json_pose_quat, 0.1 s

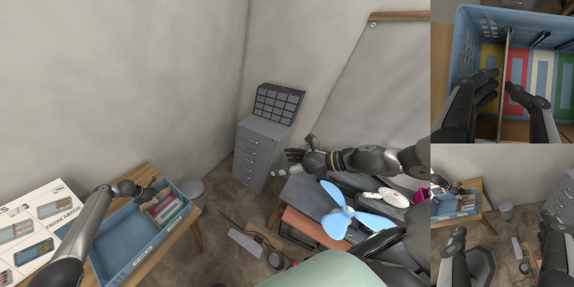R 401 -395 406, 68 38 -62, 43 -90 -8, 126, tips 0 -75 145, 23 74 147, 0 74 147, -23 74 147. L 656 143 47, 22 -35 -91, -85 -53 0, 7, tips 0 11 142, 23 -14 148, 0 -14 147, -23 -14 146. Base. Camera 135 -30 816, 72 -25 -64, -33 -94 0
{"right": {"position": [0.401, -0.395, 0.406], "rotation": [0.131, -0.882, -0.184, -0.413], "gripper": 0.126, "thumb": [0.000, -0.075, 0.145], "index": [0.023, 0.074, 0.147], "middle": [0.000, 0.074, 0.147], "ring": [-0.023, 0.074, 0.147]}, "left": {"position": [0.656, 0.143, 0.047], "rotation": [0.101, 0.856, -0.473, 0.183], "gripper": 0.007, "thumb": [0.000, 0.011, 0.142], "index": [0.023, -0.014, 0.148], "middle": [0.000, -0.014, 0.147], "ring": [-0.023, -0.014, 0.146]}, "base": [0.000, 0.000, 0.000]}

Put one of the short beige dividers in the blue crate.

{"left": {"position": [0.658, 0.143, 0.048], "rotation": [0.099, 0.858, -0.485, 0.140], "gripper": 0.009, "thumb": [0.000, 0.012, 0.142], "index": [0.023, -0.015, 0.148]}}
